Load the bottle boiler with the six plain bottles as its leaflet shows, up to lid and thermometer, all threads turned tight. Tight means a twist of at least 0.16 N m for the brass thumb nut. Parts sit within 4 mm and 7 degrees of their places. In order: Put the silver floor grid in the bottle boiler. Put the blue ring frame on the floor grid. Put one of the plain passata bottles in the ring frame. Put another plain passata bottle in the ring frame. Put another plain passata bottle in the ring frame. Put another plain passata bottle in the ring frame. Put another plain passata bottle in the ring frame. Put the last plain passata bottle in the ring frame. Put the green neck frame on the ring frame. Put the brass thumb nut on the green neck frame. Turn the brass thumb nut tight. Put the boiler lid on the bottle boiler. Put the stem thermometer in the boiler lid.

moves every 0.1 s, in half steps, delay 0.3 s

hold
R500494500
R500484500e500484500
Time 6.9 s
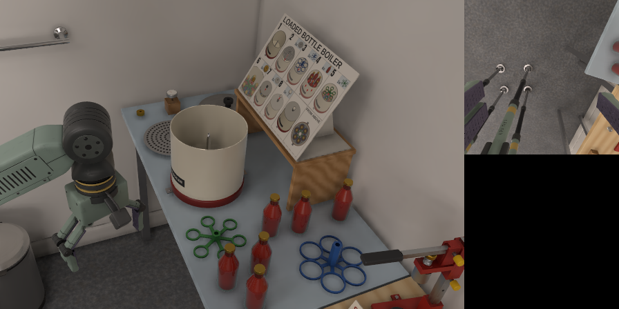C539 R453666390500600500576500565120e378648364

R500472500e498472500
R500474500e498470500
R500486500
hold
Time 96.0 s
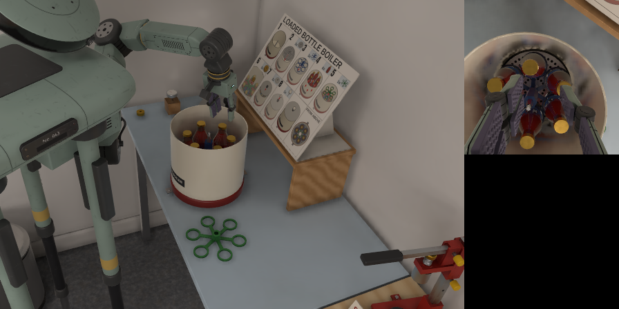C539 R505700548512598518584500445048e422660582

R501506386491482504500e593502483
R500514393491482504500e589504478
R499530397490482502500e589514478
R498548402490480502500e588524480
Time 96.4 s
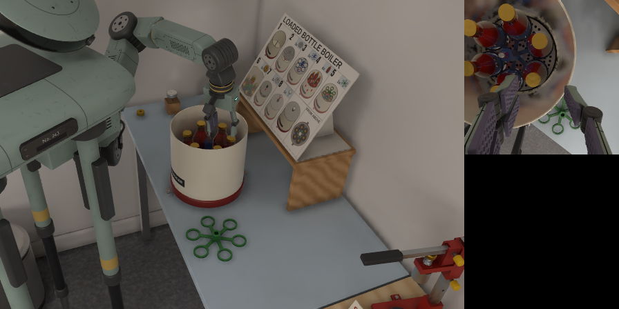C539 R505698527508599515589500455054e437653577

R499566412490480502500e578528481
R498578426490482502500e573546486
R496590433490484502500e566552490
R498596441490486500500e554544487
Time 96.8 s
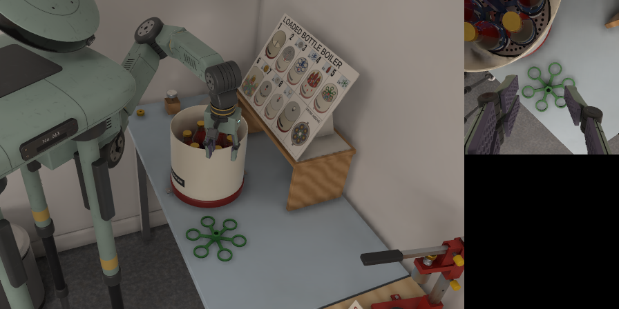C539 R505704502503600510595500469054e456655572

R498596451492486500500
R498596457494488499500
R499582469494490499500
R498558484
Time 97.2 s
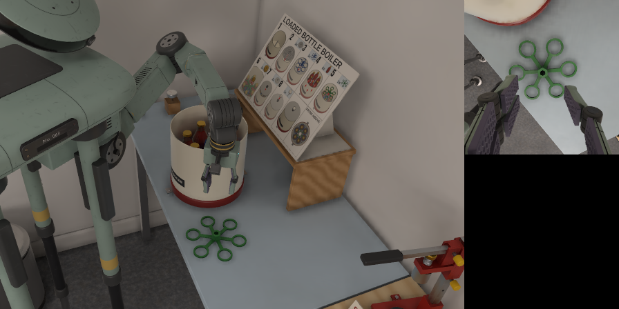C539 R505722488500600504598500481054e470664569

R499532494498498499500
R500514498
hold
hold
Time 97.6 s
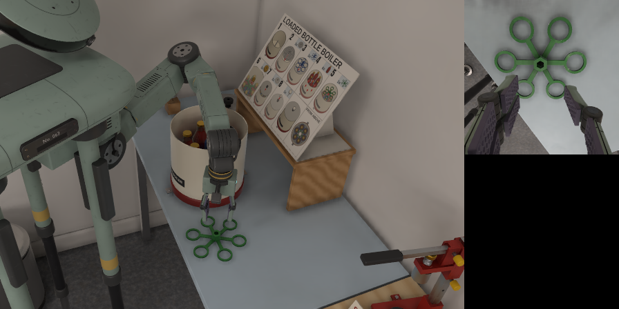C539 R504738481500600500599500488054e477669566

hold
R500512502
R499526506
R501548512
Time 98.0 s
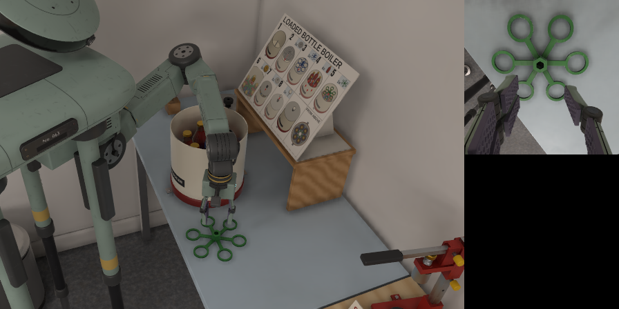C539 R504740481500600500599500488054e477670566

R500564516500500500481
R499570515
R499564513500502500500
R500550508
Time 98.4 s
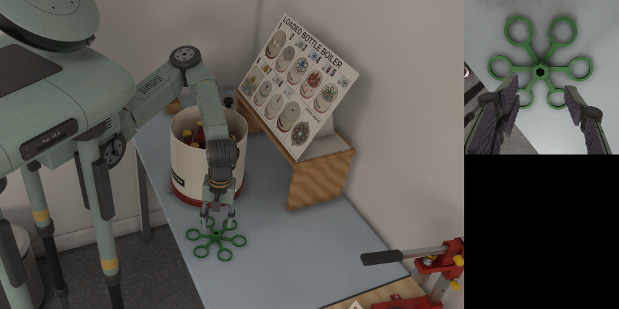C539 R504748482500600500599500488054e477673567

R500530502500500500471
R500516500
hold
R500502500
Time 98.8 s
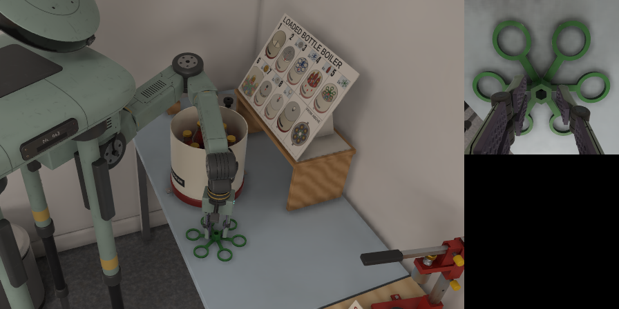C539 R504760485500600500599500487034e477679569

hold
hold
R500486500
R500464500
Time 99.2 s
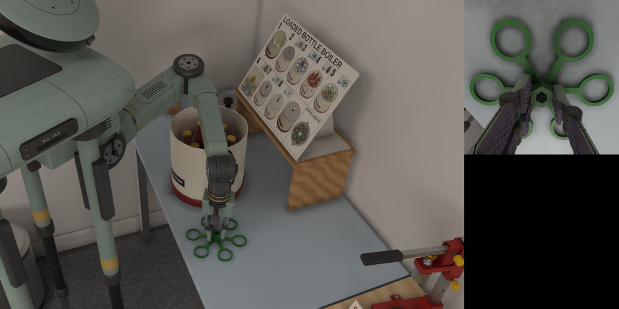C539 R504761485500600500599500488023e478680569

R500432498
R499408496
R499392496
R500384498
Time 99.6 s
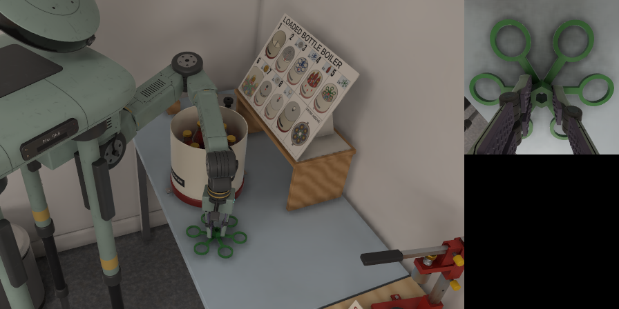C539 R504758484500600500599500488023e477678569

R500386498
R500386500
R498386507
R497388513
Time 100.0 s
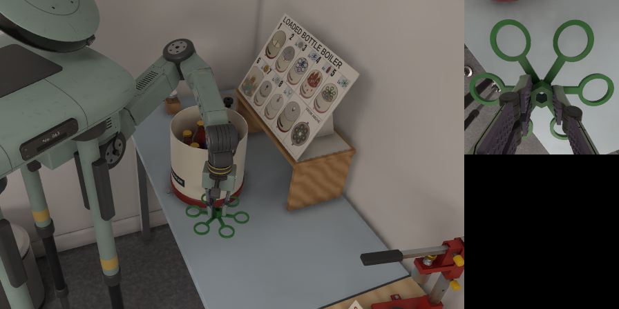C539 R504733484500600500599500487023e473668569

R495392530
R493402547
R489422573e448506531
R487446596
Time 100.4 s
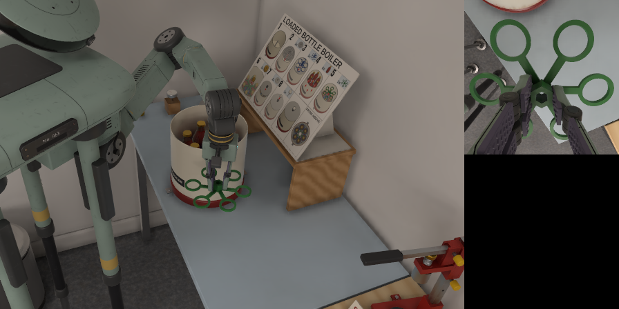C539 R503709486500600500599500487023e468659568

R486470611
R485484615500498502500e408522543
R485496615e395508534
R485502615e388498523
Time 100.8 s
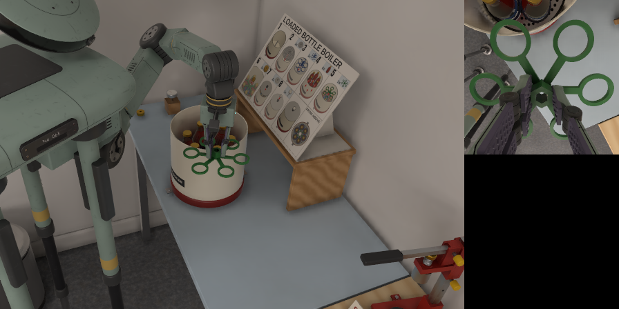C539 R501695502500600499599499487023e457659574

R486512617e388496513
R487524612e401504510
R489544596e424522510
R493558574e437512503
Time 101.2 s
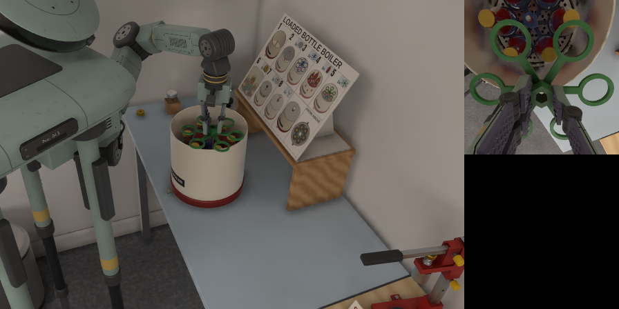C539 R498694526500600499599500488023e436663582

R496556542e457506500
R498542515e480508503
R500522502
R500508500
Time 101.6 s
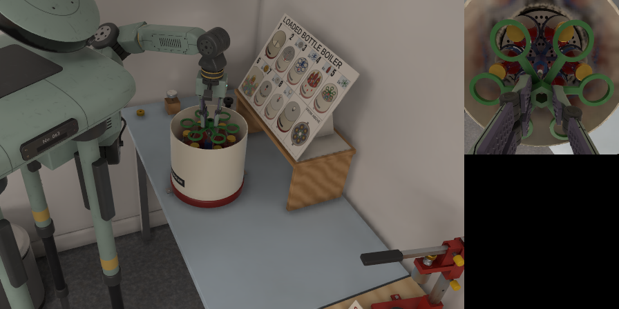C539 R495704545499600499599501488023e418665583

hold
R500500500
hold
R500508500
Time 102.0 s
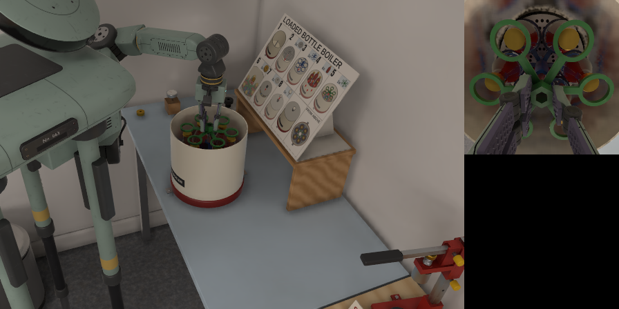C539 R495708545500600500599500488023e416666584

R500516500502498500500
R500522500
R500526500
R500528500
R498528500
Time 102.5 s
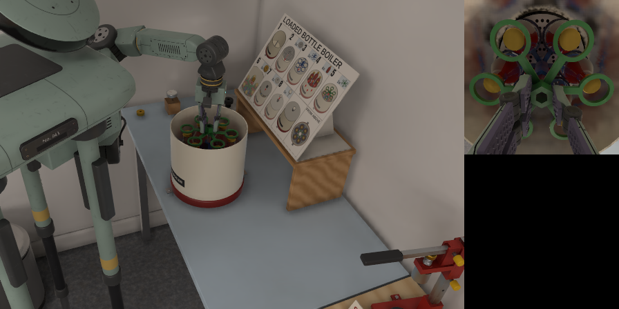C539 R495710545500600500599500489023e416667584

R500526500
R500520500
R500512500
hold
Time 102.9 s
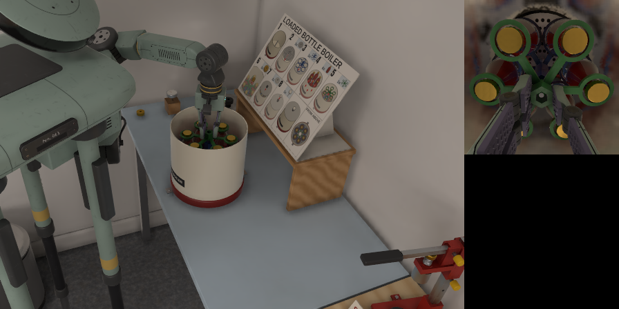C539 R495716545500600501599500489023e416670585

R500500500
hold
R500500500500500500510
R500500500500500500507
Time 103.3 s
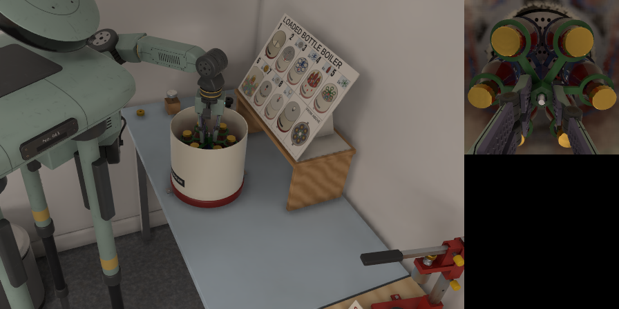C539 R495719546500600501599500489023e415671585

hold
hold
R500498500500500500509
R500486500
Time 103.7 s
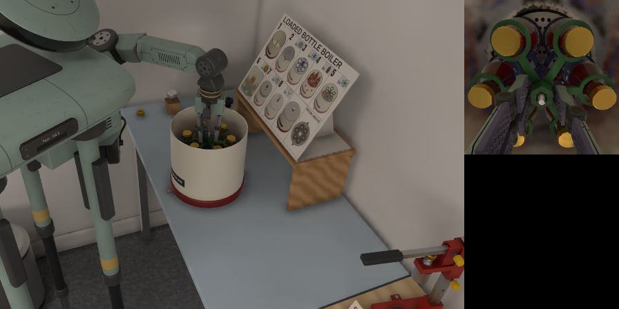C539 R495719545500600501599500489030e415671585

R500468500
R500448500
R499436502
R489436515500492500500
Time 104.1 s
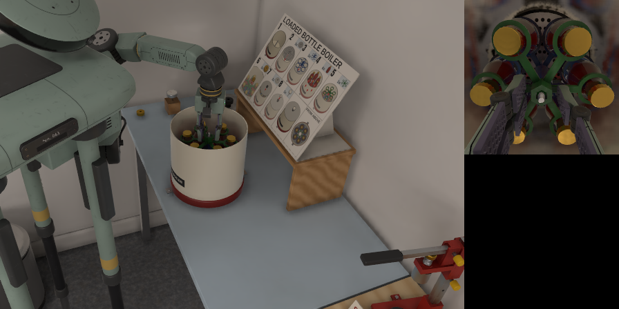C539 R495717546500600501599500489039e415670585

R477446530500482500515
R460462555500474500500
R447474577500466500500
R441488585500464500500
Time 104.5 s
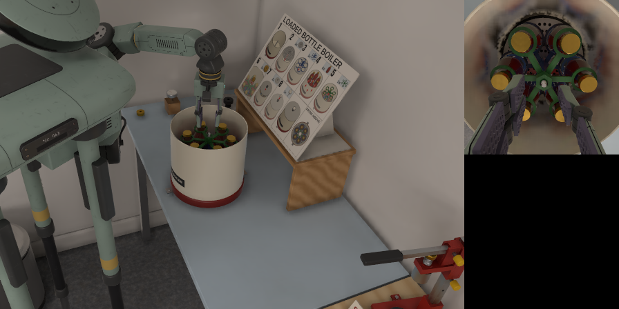C539 R494704548500600501600500493039e414665583

R440498583500464502500e417490471
R442508582500462502500e416476461
R445514577500462500500e430490468
R445524577500462500500e438510476
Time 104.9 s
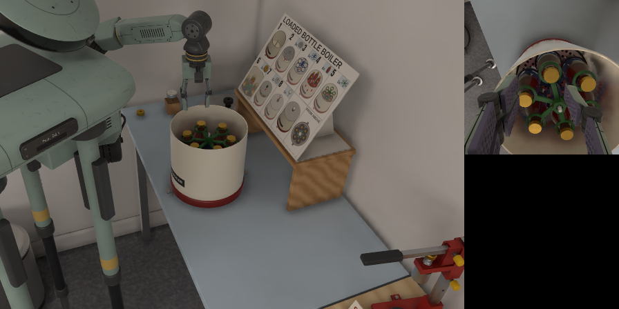C539 R482699563500600500599500517054e400665581

R445532577500462500500
R448534575502462501500
R449536570502464501500
R449540570500464500500
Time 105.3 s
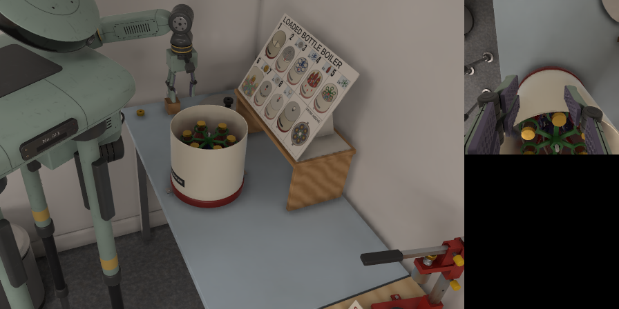C539 R471703580500600500590500544054e385664574

R447542571500462500500
R449540570502462500500
R450540572502464501500
R448542575502462500500
